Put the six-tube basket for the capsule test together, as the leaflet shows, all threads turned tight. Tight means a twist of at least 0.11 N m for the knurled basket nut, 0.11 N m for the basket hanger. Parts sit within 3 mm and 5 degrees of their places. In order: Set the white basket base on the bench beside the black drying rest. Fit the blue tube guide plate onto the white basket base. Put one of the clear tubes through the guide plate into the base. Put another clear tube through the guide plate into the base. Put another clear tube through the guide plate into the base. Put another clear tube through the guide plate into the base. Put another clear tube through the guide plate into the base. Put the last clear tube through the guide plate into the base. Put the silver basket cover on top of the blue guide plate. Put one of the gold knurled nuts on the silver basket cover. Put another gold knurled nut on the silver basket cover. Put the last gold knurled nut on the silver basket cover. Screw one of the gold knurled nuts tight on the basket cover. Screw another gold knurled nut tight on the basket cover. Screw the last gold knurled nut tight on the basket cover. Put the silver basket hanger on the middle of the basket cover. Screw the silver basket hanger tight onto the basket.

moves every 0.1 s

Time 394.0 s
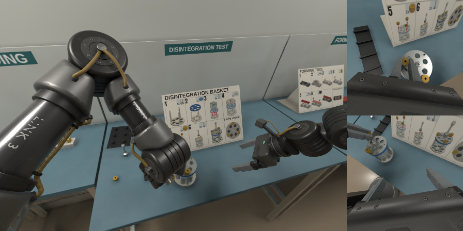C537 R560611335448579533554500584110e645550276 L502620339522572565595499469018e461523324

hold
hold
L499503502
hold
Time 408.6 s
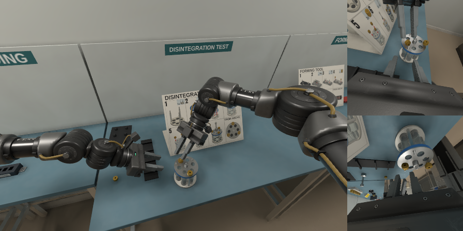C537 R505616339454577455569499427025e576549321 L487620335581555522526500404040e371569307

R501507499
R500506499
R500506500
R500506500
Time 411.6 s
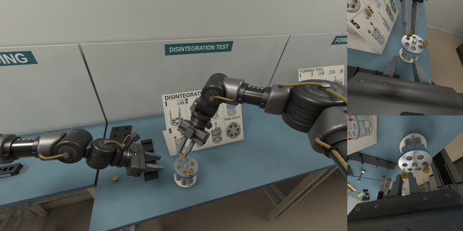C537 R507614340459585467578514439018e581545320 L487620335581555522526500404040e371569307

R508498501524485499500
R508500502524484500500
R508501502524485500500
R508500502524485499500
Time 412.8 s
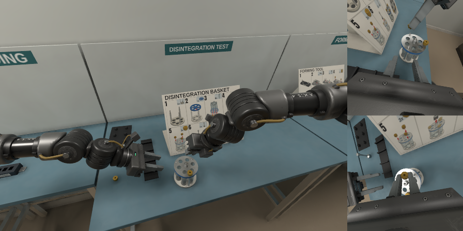C537 R515613342461586535592531525018e600535313 L487620335581555522526500404040e371569307

R505497501524485499500e521512494
R505498501524485499500
R505499500524485500500
R505501500524485500500
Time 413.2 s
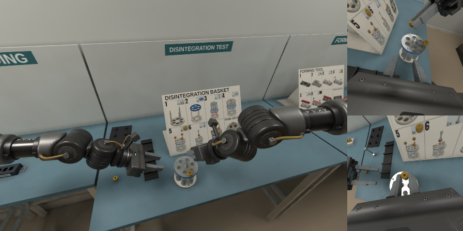C537 R517613342454572552584517551018e608542310 L487620335581555522526500404040e371569307

R505505500524484500500
R504510499522486500500
R504514500516490500500
R503516500510495500500
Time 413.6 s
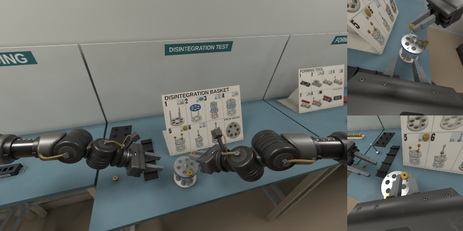C537 R519617342445558560575502567018e620561303 L487620335581555522526500404040e370569307

R501511500
hold
hold
hold
hold
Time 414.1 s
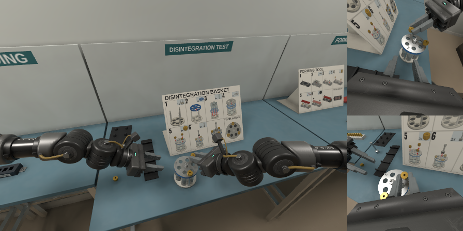C537 R519619342444556561574500567018e623568301 L487620335581555522526500404040e371569307

R499501499495499496500
R500502499492498492500
R500502500493499492500
R500503500496500496500
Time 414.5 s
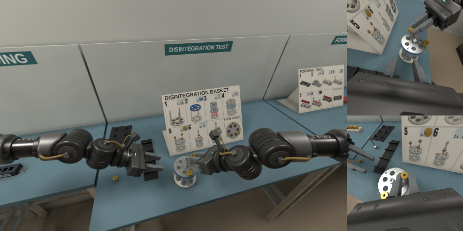C537 R519620342447563556573500568018e618560305 L487620335581555522526500404040e371569307

hold
hold
hold
hold
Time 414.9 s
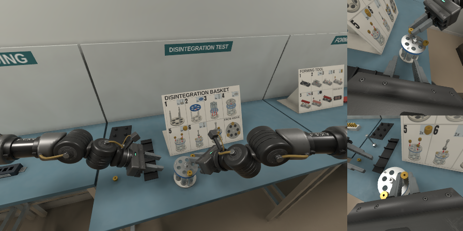C537 R519620342448565555573500568018e617559305 L487620335581555522526500404040e370569307

hold
hold
hold
R501501499
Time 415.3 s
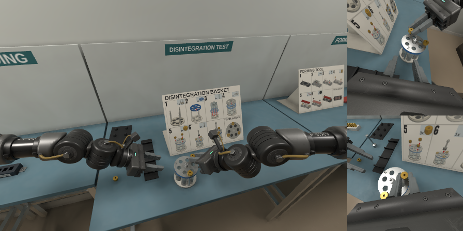C537 R519620342448565555573500568018e618559305 L487620335581555522526500404040e371569307

R501503499
R500505499
R500505500
R500504500e500500501
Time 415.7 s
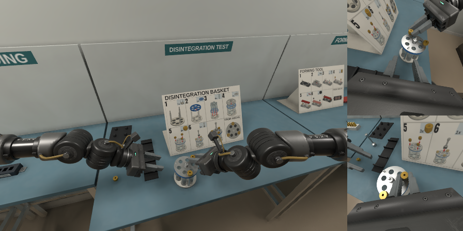C537 R519622341448565555573500568018e618561305 L487620335581555522526500404040e371569307

hold
hold
hold
R500499500500500500512
hold
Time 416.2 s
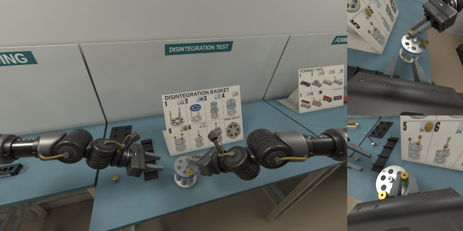C537 R519623341448565555573500568018e618560305 L487620335581555522526500404040e371569307

hold
hold
hold
hold
R500491499 L493502499499500501500
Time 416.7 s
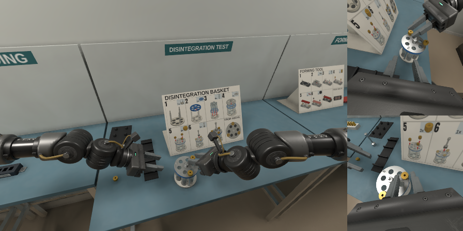C537 R519622341448565555573500568030e618560305 L487620335581555522526500404040e371569307

R500483498500499501540 L484504499499499504500
R503477493503491504540 L469507498498499507500
R508480487505483509540 L458509497497498510500
R514489481507477512540 L450511497496498513500e480480480
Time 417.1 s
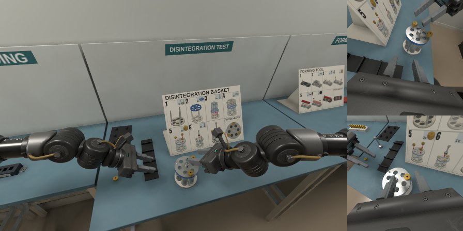C537 R520616340443563553568501573049e626560299 L480622334577560522527499404040e366566302

R516500479509475514540 L449512497496498514500
R515518480510475514539 L446513497495498514500
R513533482509477513500 L444514497495498514500
R508547487506484509500e507536479 L445513498496498514500
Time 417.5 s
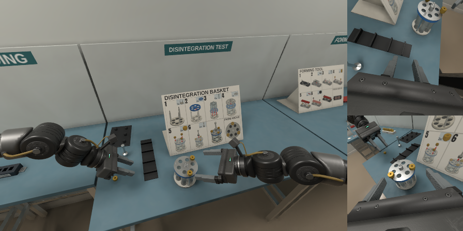C537 R525620332417544534538501593110e639574283 L456627333563575520531499405040e357560294

R505553493503492505500e497532491 L449512498496498513500
R501545497e493525498 L462508498497498510500
R501532499 L474506499498499507500
R500516500 L487503499
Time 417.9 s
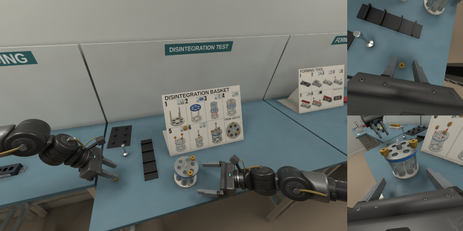C537 R527637330412539529531500595110e638584280 L440631332551584518533500406040e354557288

hold
hold
hold
hold
hold
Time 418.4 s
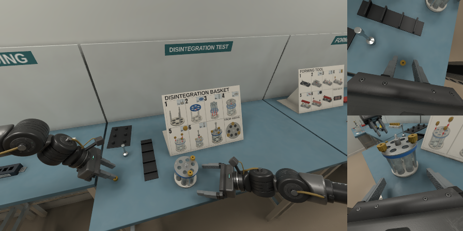C537 R527639330413539529531500595110e637585280 L439631332551584518533500406040e354557288

R495500501 L500506500
R489501504 L500513500
R480503506 L500524501499499501500
R475505509 L500529502
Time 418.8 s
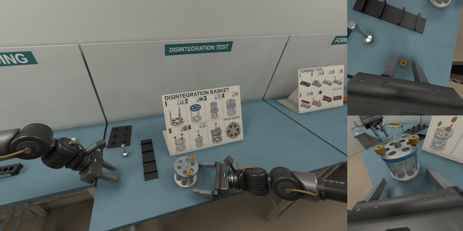C537 R522640331413539529531500595110e635587283 L439637332550585517533500406040e354559289

R471506509 L500526501
R472507509 L500517500
R477505506 L500508499
R484504505
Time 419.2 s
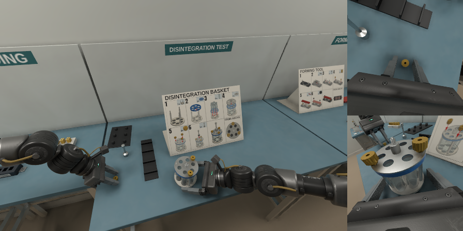C537 R512642334413539529531500595110e627591289 L439644332550585517534500406040e355563290

R491502503
R497501501 L500500500
hold
R501499499500500500460 L500500500500500500460
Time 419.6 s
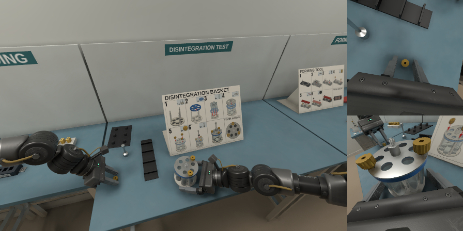C537 R510643335413539529531500595110e625592291 L439644332550585517534500406040e355563290

R500500500500500500460
R500500500500500500460
R500500500500500500460
R500500500500500500490
R500500500500500500490
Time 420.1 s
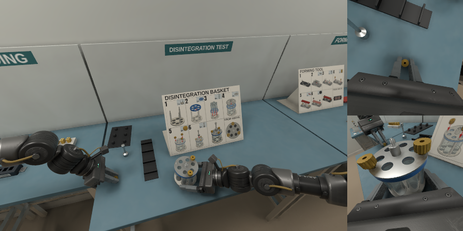C537 R510642335413539529531500595095e625592291 L439644332550585517534500406019e355563290

R500500500500500500490
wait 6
L501492500
L504483500e501491502
L519476502500498500500e507486513
L536475504500496500500
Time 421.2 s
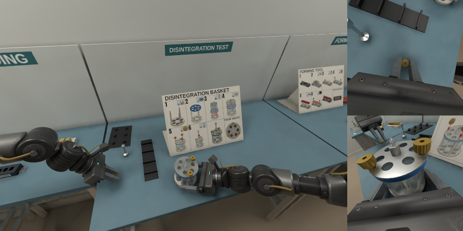C537 R511643335413539529531500595095e625592291 L440640332550585518534500406019e356561291

L549477505500494500500
L554478506500494500500
L555479505500494500500
L555479505500494500500e550483546
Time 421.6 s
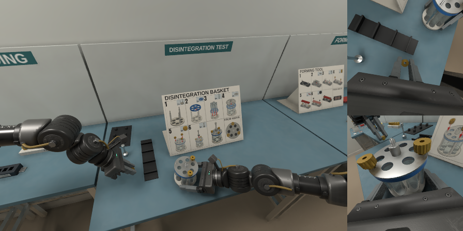C537 R510643335413539529531500595095e625592291 L461630334548585522542500409019e369557307

L555480504500493500500e555479543
Re499498502 L555480505500493500500
L555480504500493500500
L555479505500493500500
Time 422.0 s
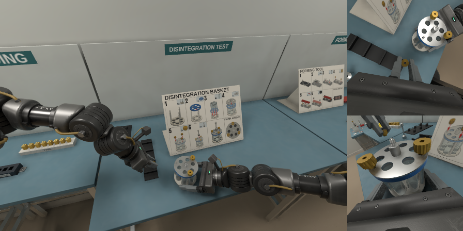C537 R510642335413539529531500595095e625591291 L483622336546585526550500413019e392548323

L553481505500493500500
L550484505500494500500
L535496503500496500500
L519508501
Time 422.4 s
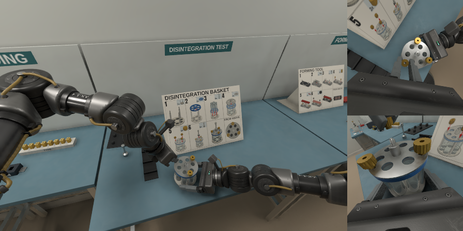C537 R510642335413539529531500595095e624591291 L502616338543585529556500417019e414542330

L505510500
L500505500
hold
hold
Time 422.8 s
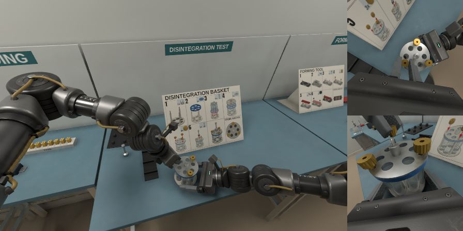C537 R511642335413539529531500595095e625591291 L503619338543585529557499418019e416544331

hold
L500501500
L500502499
L500503499
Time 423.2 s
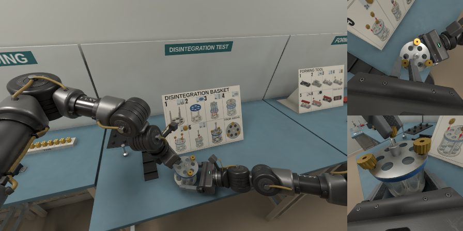C537 R510642335413539529531500595095e625591291 L503620338543585529557499418019e416544331

L500504499
L500504500
L500505500
L500504500
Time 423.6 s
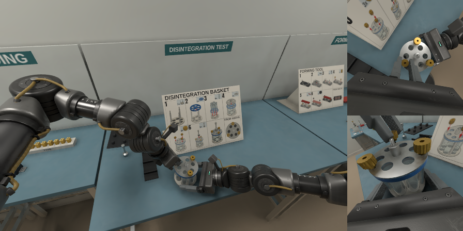C537 R510642335413539529531500595095e625591291 L503621338543585529557499418019e416546331

L500503500
hold
L500500500
hold
L500499500500499500511
